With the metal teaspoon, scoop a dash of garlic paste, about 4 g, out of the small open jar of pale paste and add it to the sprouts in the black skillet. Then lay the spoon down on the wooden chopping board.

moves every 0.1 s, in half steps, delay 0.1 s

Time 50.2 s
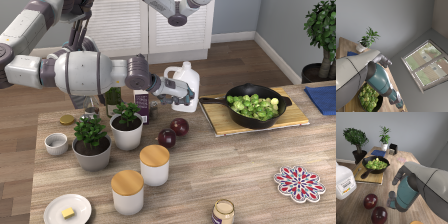C538 R514709531512592537599490491012t524536633i526581635m508554593e370658508 L589643655486516402401494513119t521513652i530370654m506370654e521720771

R448510449510540502500
R451508450508538501500
R450510451510538502500
R450510451508538503500
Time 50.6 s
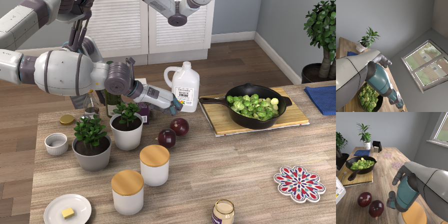C538 R504711520522590538593493464012t524536633i526581635m508554593e355653511 L589643655486516402401494513119t521513652i530370654m506370654e521720771

R448510452508538503500
R447508454508538501500
R441504453511538498500
R426498461512536492500
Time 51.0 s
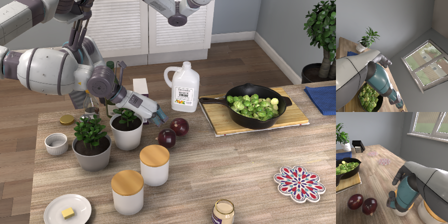C538 R493713510532587537579497439012t524536633i526581635m508554593e344647515 L589643655486516402401494513119t521513652i530370654m506370654e521720771

R412490468512532487500e411448547
R396482474513530481500e402442564
R388476478513528478500
R386476482514528477500
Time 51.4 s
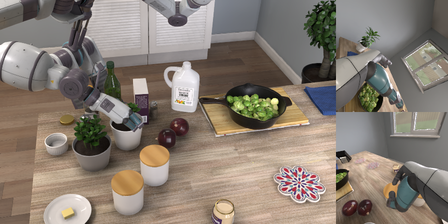C538 R478711504547581536565497424012t524536633i526581635m508554593e327637525 L589643655486516402401494513119t521513652i530370654m506370654e521720771

R386476482515528474500
R388480480515528474500
R389478482514528477500
R389478482514528477500
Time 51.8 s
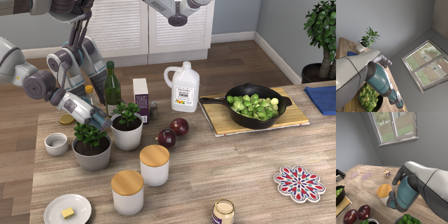C538 R452704499569565531545495411012t524536633i526581635m508554593e308626543 L589643655486516402401494513119t521513652i530370654m506370654e521720771

R391480483514528477500
R393488486514524477500
R400500488511518480500
R417530492508506485500
